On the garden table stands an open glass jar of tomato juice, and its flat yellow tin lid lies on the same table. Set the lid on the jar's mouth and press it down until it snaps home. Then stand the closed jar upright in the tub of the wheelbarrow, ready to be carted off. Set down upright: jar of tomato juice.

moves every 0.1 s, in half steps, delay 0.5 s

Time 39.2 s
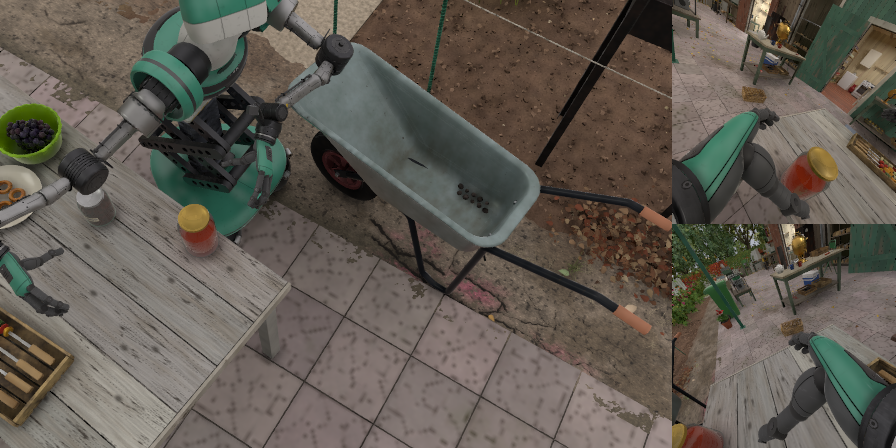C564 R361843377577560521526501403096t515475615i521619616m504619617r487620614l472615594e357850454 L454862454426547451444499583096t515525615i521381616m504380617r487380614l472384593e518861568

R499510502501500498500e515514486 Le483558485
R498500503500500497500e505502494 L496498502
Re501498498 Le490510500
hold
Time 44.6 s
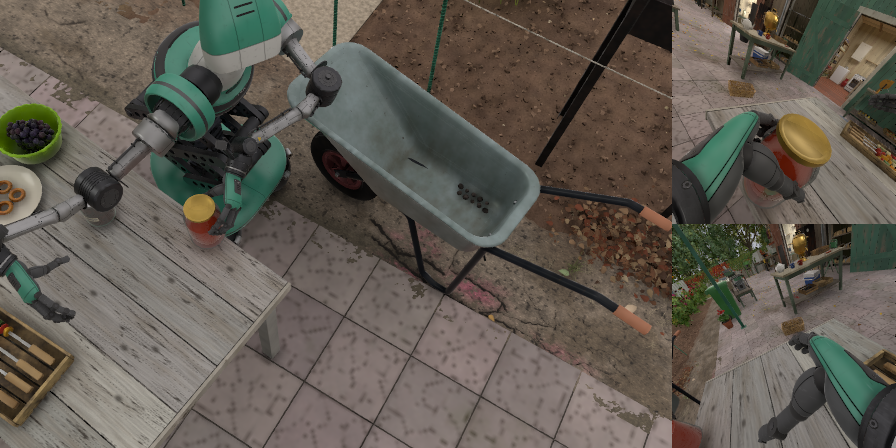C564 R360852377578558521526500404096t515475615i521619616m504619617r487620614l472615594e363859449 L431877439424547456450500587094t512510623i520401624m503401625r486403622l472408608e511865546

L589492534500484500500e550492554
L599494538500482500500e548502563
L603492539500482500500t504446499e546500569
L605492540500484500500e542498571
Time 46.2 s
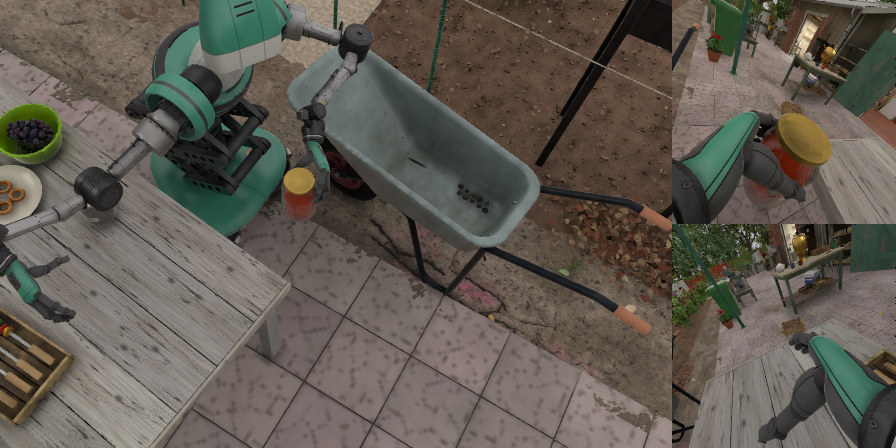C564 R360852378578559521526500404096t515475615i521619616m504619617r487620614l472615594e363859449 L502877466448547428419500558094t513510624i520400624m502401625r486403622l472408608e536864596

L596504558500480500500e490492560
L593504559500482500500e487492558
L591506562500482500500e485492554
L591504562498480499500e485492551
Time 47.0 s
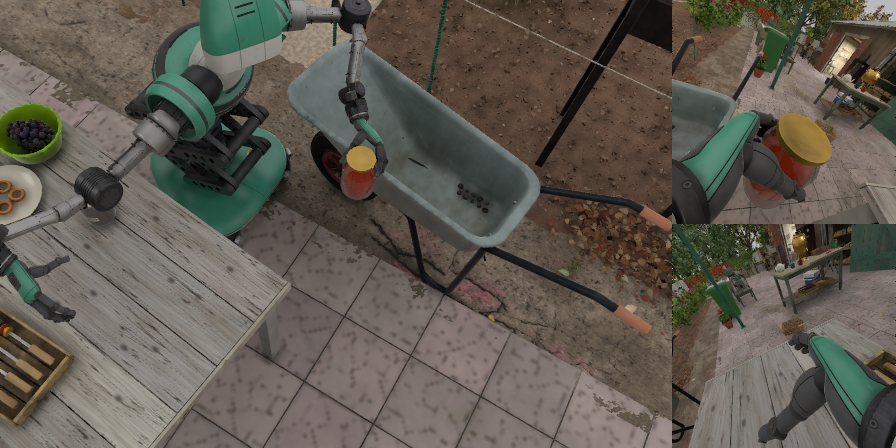C564 R361852378578559521526500404096t515475615i521619616m504619617r487620614l472615594e363859449 L544881488470547417406500534094t513510624i520400624m502401625r486403622l472408608e533862623

L583510569500480500500t506447500i501533501m502519500e485494531
L583512569500480500500e485496527
L583512569498482499500e487496521
L583510569498482499500e490496517
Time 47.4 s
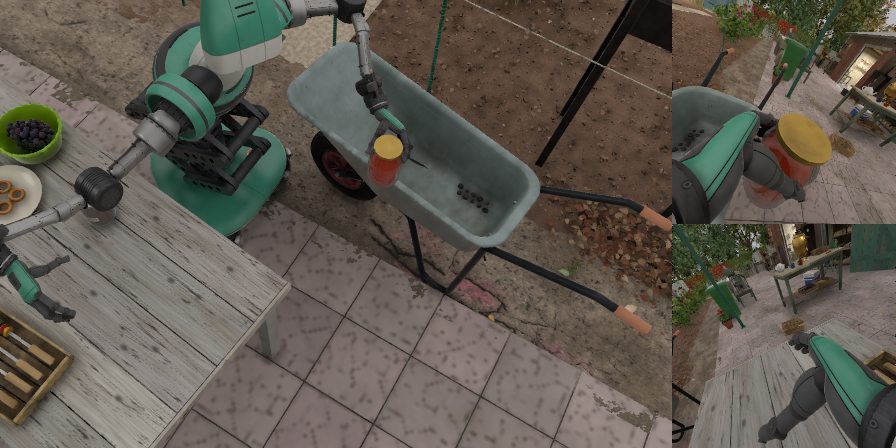C564 R361852378578559521526500404096t515475615i521619616m504619617r487620614l472615594e363859449 L565884502482547414402500521094t513510624i520400624m502401625r486403622l472408608e530861632

L581510569500482500500e493496512
L573512563500482500500e496500509
L562506553498484499500e498502503
L549502541500488500500e500498500
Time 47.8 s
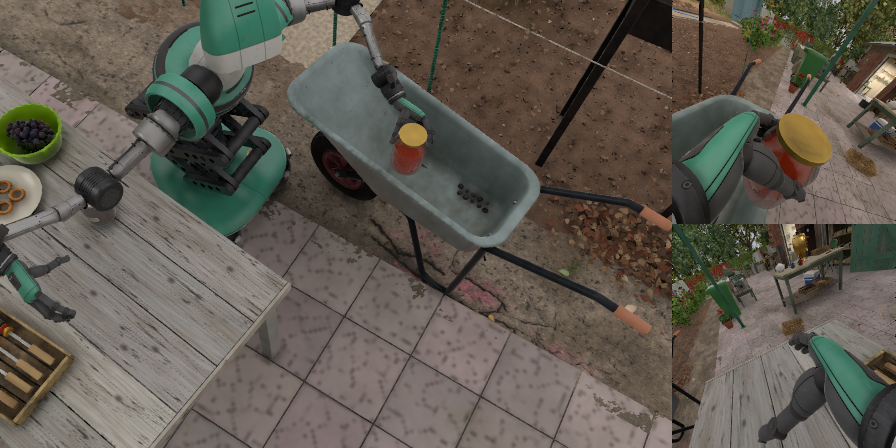C564 R361852378578559521526500404096t515475615i521619616m504619617r487620614l472615594e363859449 L583888516494547412400500507094t513510624i520400625m503401625r487403622l472408608e527860638

R497498500500500500500 L535498531500492500500e501496498
L520498520e501500498
R497500500 L507494510
L499492504498498499500
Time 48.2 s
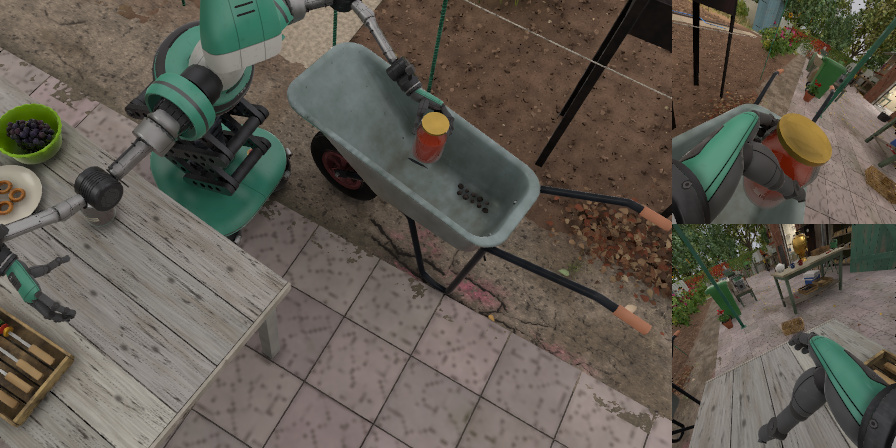C564 R361852378578559521526500404096t515475615i521619616m504619617r487620614l472615594e363859449 L601892530505547412400500494094t513510624i520400625m503401625r487403622l472408608e526860640

hold
hold
L499492502t507447500i500533500r500506501
L499496502
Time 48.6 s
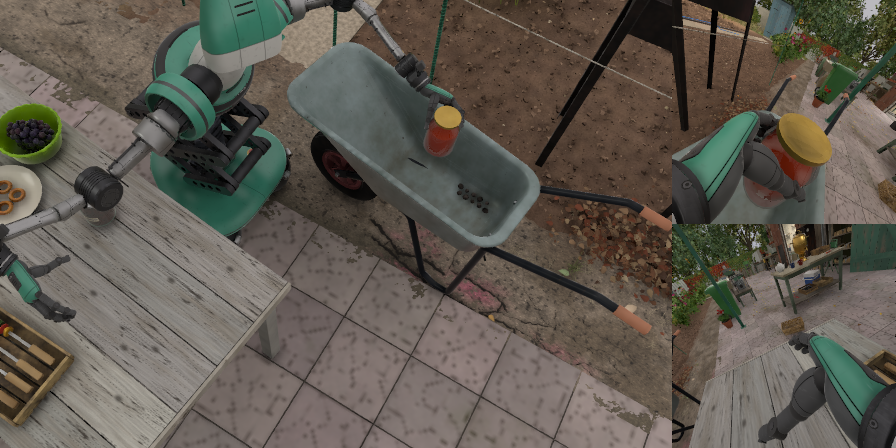C564 R361852378578559521526500404096t515475615i521619616m504619617r487620614l472615594e363859449 L608893535509547412401500490094t513510624i520400625m503401625r487403622l472408608e526860640

L496510502
L496526502
L498542503
L499554504498500499500
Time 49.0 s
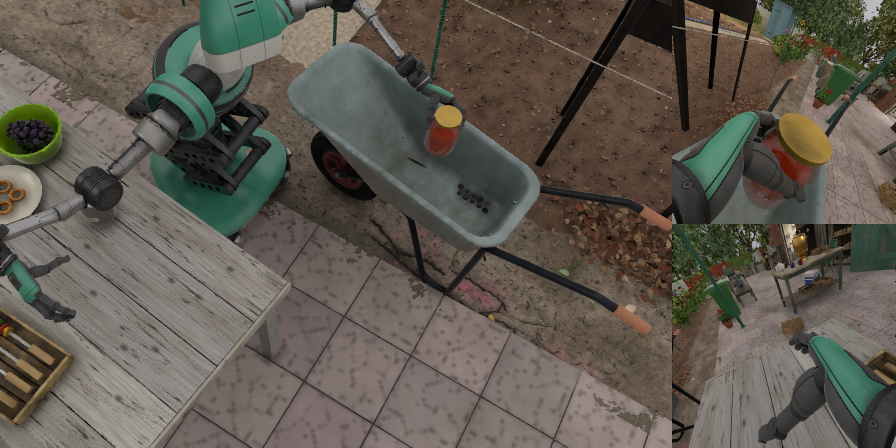C564 R361852378578559521526500404096t515475615i521619616m504619617r487620614l472615594e363859449 L608893535510547412401500489094t513510624i520400625m503401625r487403622l472408608e526860640

L498566503
L496574505
L496578505498500499500
L498578506
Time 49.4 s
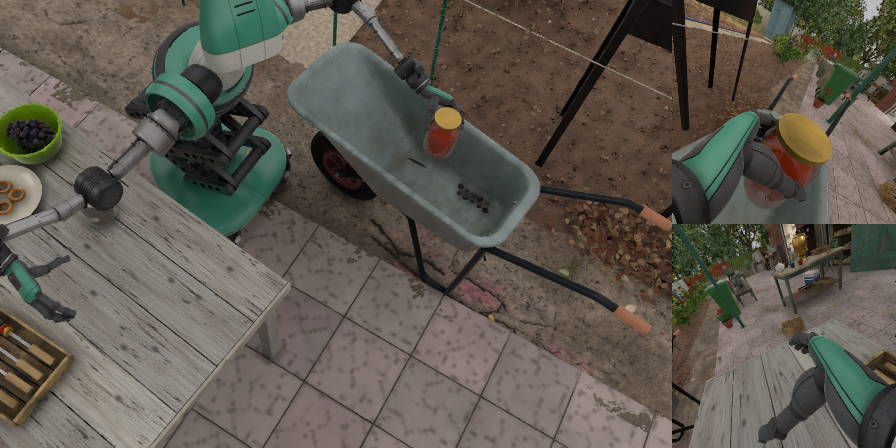C564 R361852378578559521526500404096t515475615i521619616m504619617r487620614l472615594e363859449 L608898536510547412401500489094t514510624i520400625m503401625r486403622l472408608e526863639

L499578504496498499500
L499576504
L496578505
L499576504t505448500
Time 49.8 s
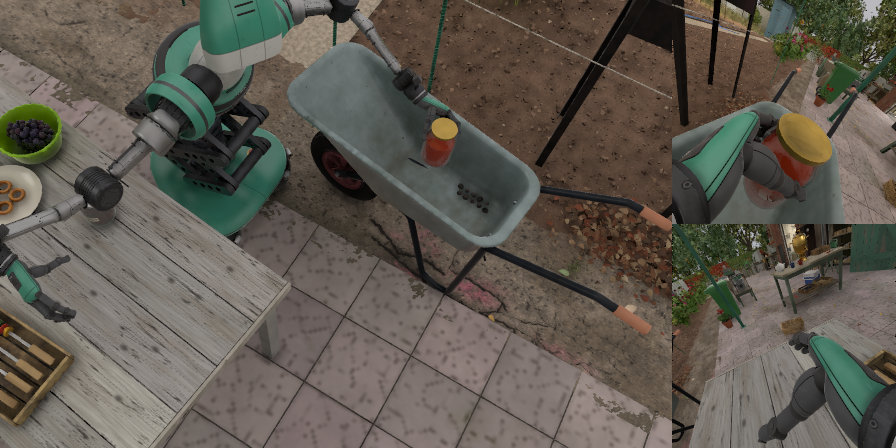C564 R361852378578559521526500404096t515475615i521619616m504619617r487620614l472615594e363859449 L608914536509547412401500490094t514510624i520400625m503401625r486403622l472408608e524874636

L499578504498500499500
L499578504
L498578503498498499500
L498572503498498499500e480546443
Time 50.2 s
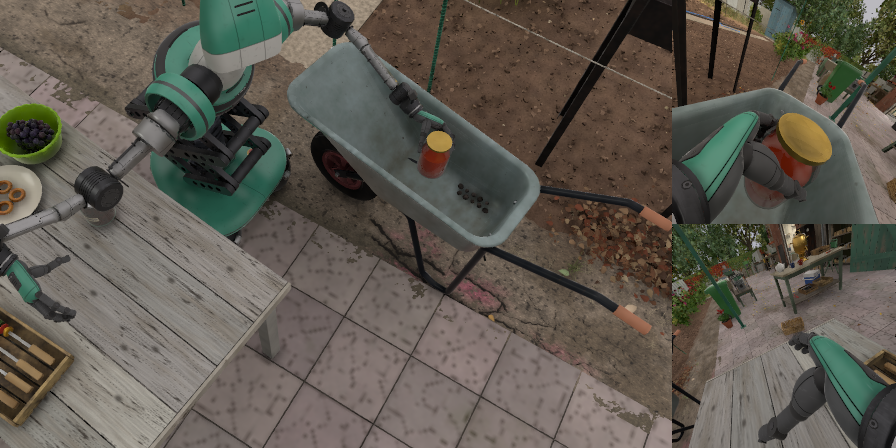C564 R361852378578559521526500404096t515475615i521619616m504619617r487620614l472615594e363859449 L608933537510545411401500489094t514510624i520400625m503401625r486403622l472408608e520887631

L498562503e484536444
L498548503e495524449
L499532502e501512458
L499520502e505506466
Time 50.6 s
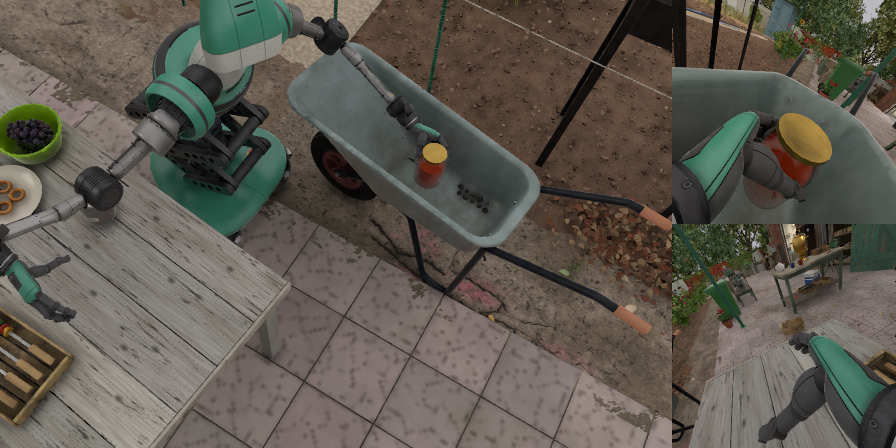C564 R361852378578559521526500404096t515475615i521619616m504619617r487620614l472615594e363859449 L608952537509545411401501490094t514510624i520400625m503401625r486403622l472408608e516898621

L500514500e504502471
L500512500e505502474
L500510500498500499500e506500475
L500510503e507496473
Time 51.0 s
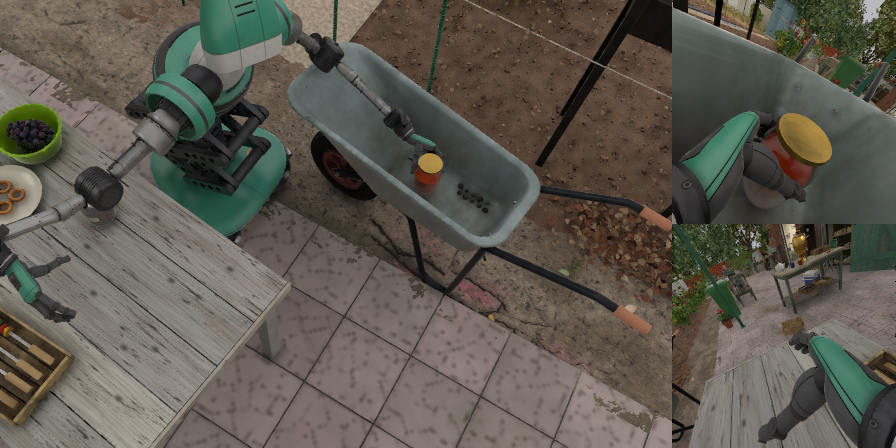C564 R361852378578559521526500404096t515475615i521619616m504619617r487620614l472615594e363859449 L607966538510544411401501490094t514510624i520400625m503401625r486403622l472408608e514904609

L498516503e509494464
L498518503e508494466
Lt502448500i499533500e505498479
Le503502492
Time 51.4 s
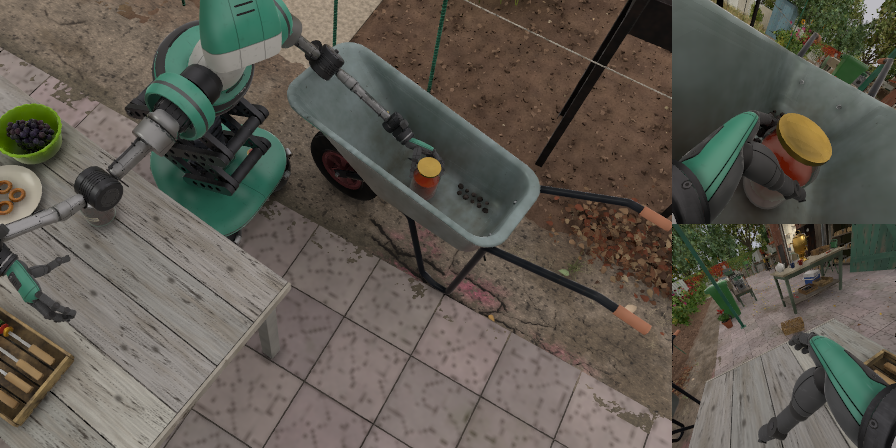C564 R361852378578559521526500404096t515475615i521619616m504619617r487620614l472615594e363859449 L607970537510544411401501489094t514510624i520400625m503401625r486403622l472408608e514903603

Le503504500
Lt499448500r500505500e502504501
Le502502501
Le503502500
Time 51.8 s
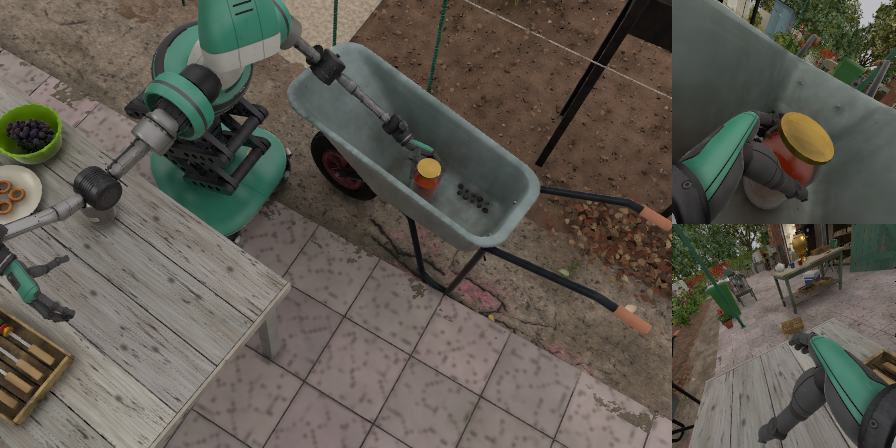C564 R360852378578559521526500404096t515475615i521619616m504619617r487620614l472615594e362859449 L607971537511543410401503490094t518510624i522401625m505402625r487404622l472408608e515902597

L498514509t498448500r501506500e501502498
Le501502498
Le502502501
Le502502501
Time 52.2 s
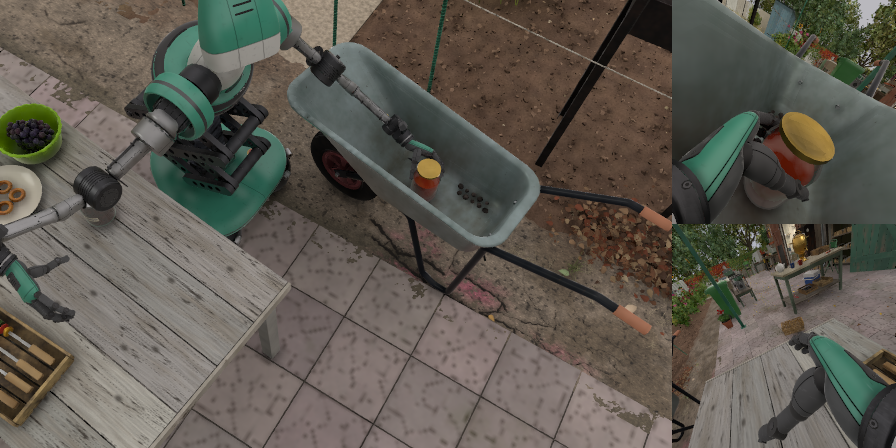C564 R360852378578559521526500404096t515475615i521619616m504619617r487620614l472615594e362859449 L607971537511543410401503490094t518510624i523401625m505402625r487404622l472408608e516902597

Lt497448500r500507501e500502500
Le500502500
Le500502500
Le500502500
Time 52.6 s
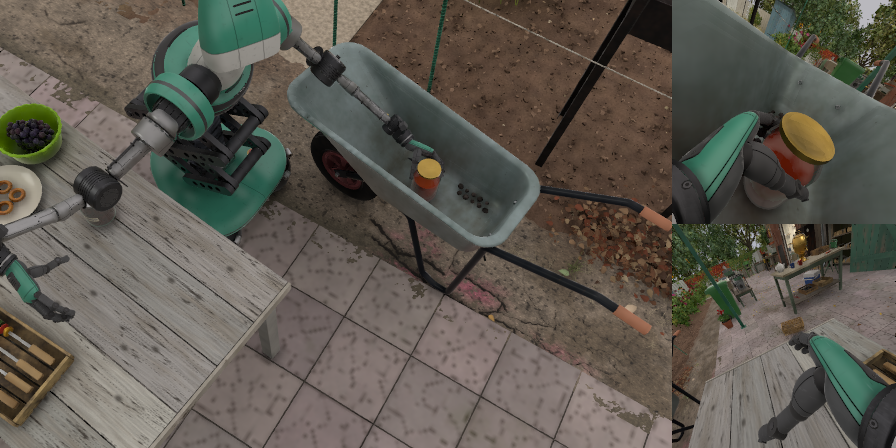C564 R360852378578559521526500404096t515475615i521619616m504619617r487620614l472615594e363859449 L608971537510543410401503490094t518510624i523401625m505402625r488404621l472408608e516902596

Lt496448500r501506500e500502500
L497518508t497469504i498520502m499511500r500504500e500502503
L497514508t499495501i500503500m500502500r500501500e497504510
L497512508t500501500i500499500m500499500r500499500l500499500
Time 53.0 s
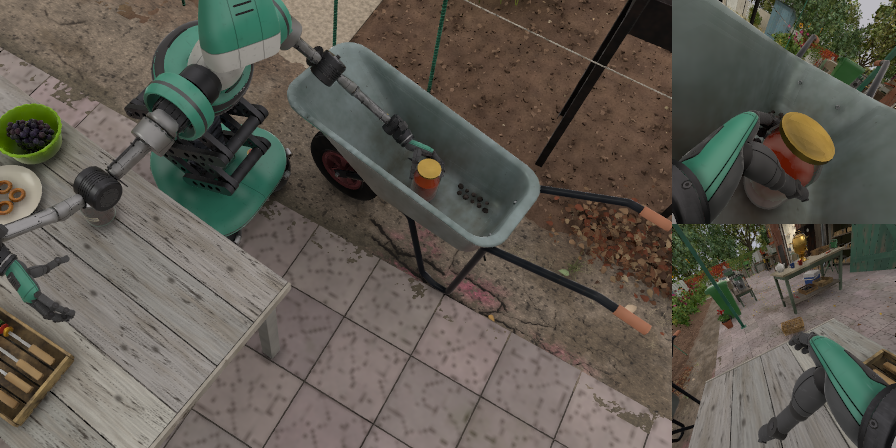C564 R360852378578559521526500404096t515475615i521619616m504619617r487620614l472615594e363859449 L608971537510543410401503490094t518510624i523401625m505402625r488404622l472408608e516902597

L497508508t500500499i500498500m500498500r500498500l500498499
L498502506t499500499i500497500m500497500r500497500l500497499
L499496504t499502499i500497500m500497500r500497500
L499494502t498507495i499492497m499490498r500491499l499490496
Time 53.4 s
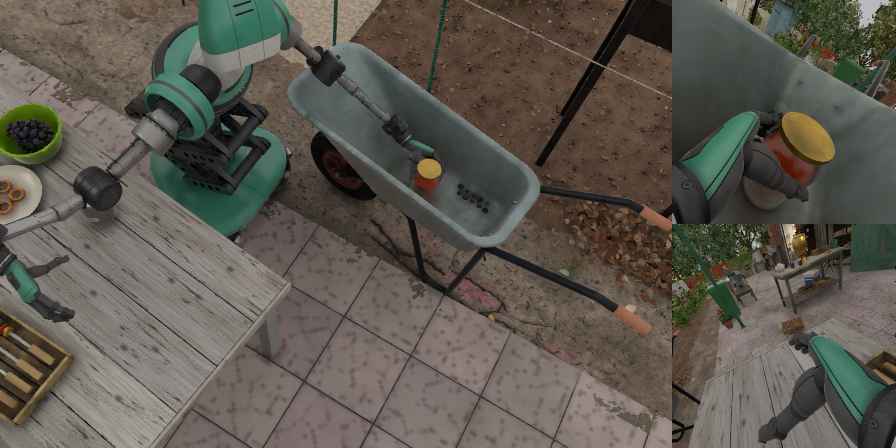C564 R360852378578559521526500404096t515475615i521619616m504619617r487620614l472615594e363859449 L608971537510543410401503490095t518511623i523401625m506402625r488404621l472408608e516902598

L499496502t498514491i499486493m499484494r500484495l500484491
L498492506t497514492i499486492m499484493l500480487
L497480520t498507496i499490494r500488494
L496468532t500501499i499496497r500493496
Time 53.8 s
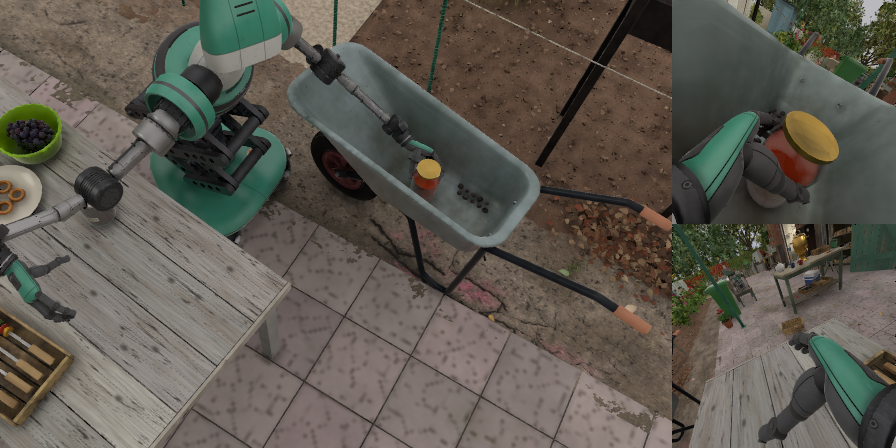C564 R361852378578559521526500404096t515475615i521619616m504619617r487620614l472615594e363859449 L608972538510544411401502489096t518514622i523398625m506399625r488401622l472407608e515903600

L496460539t500497502l500497497
L495450541500500500500
L494438538
L496426532
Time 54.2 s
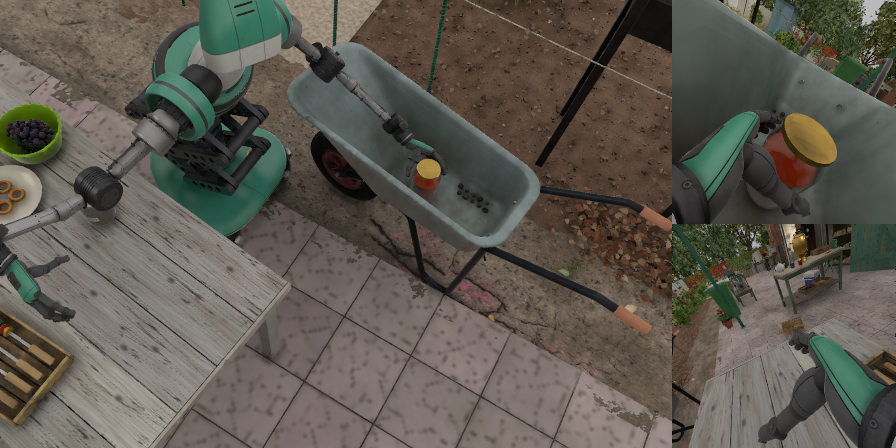C564 R360852378578559521526500404096t515475615i521619616m504619617r487620614l472615594e363859449 L607970538510544411401502489096t515527614i522383618m505383619r488386617l472389598e514904607

L496414522
L497406515
L497402510
L497400510
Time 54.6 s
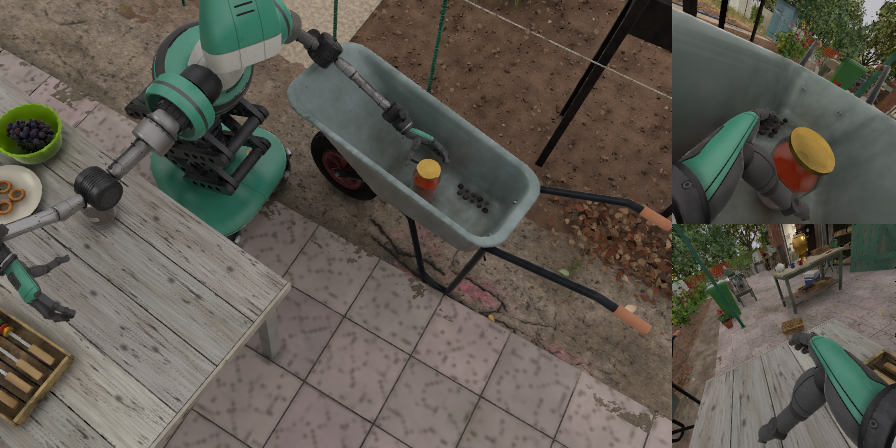C564 R360852378578559521526500404096t515475615i521619616m504619617r487620614l472615594e363859449 L606961547511544411401502489096t515525616i521381616m504380618r488380614l473386595e512901624

L498400513500502500500
L499404512
L497412510
L498426509
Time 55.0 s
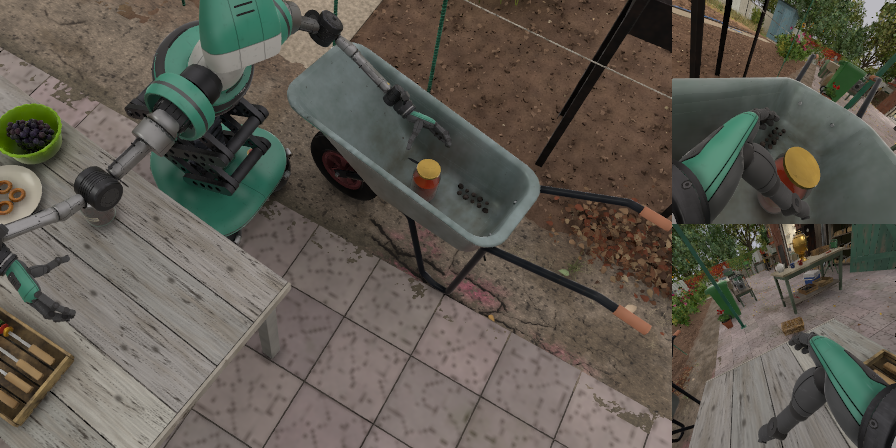C564 R360852378578559521526500404096t515475615i521619616m504619617r487620614l472615594e363859449 L606942551511544411401501489096t515525616i521381616m504380618r488380614l473386595e514889639

L498444509
L498464506
L500482503
hold
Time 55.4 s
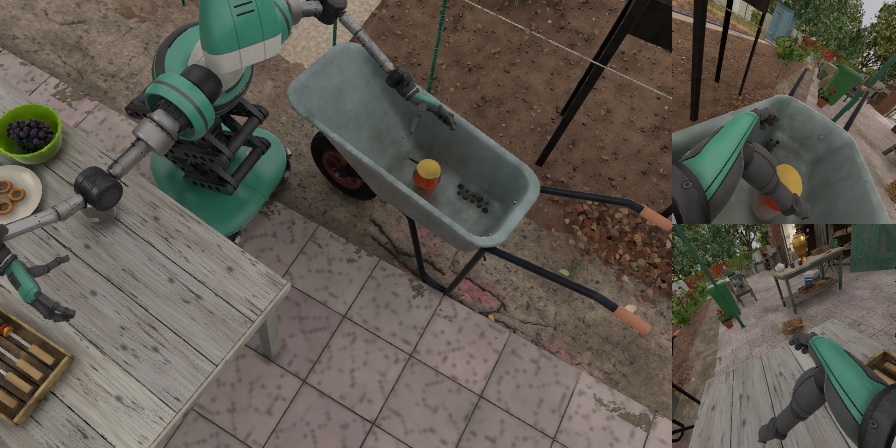C564 R360852378578559521526500404096t515475615i521619616m504619617r487620614l472615594e363859449 L606921554511544411401501489096t515525616i521381616m504380618r488380614l473386595e516874647

hold
L500500500
hold
hold
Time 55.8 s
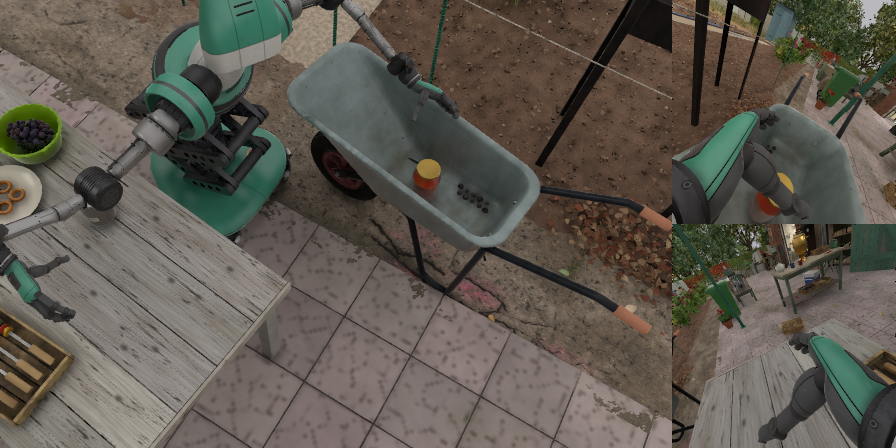C564 R360852378578559521526500404096t515475615i521619616m504619617r487620614l472615594e363859449 L605911555511544411401501489096t515525616i521381616m504380618r488380614l473386595e517866650

hold
hold
hold
hold
